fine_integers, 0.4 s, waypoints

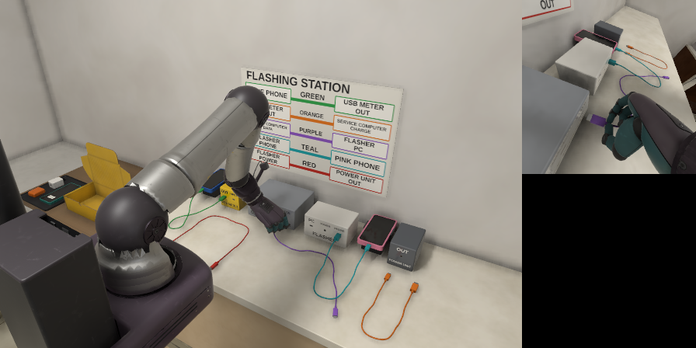R 625 69 968, 33 10 -94, -3 -99 -12, 0, tips 18 39 106, 19 55 108, 6 45 64, -10 43 56, -22 42 51. Base. Camera -258 -480 1723, 73 50 -47, 56 -83 -2
62460,6855,96762,-29845,811,-5041,0,1753,3924,10597,1926,5471,10815,610,4481,6371,-1001,4300,5613,-2169,4157,5134,0,0,0

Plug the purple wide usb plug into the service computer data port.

63445,6743,96788,-29703,1265,-5016,0,1847,4324,10394,2003,4967,10507,611,4479,6381,-1011,4312,5591,-2193,4150,5172,0,11,-1
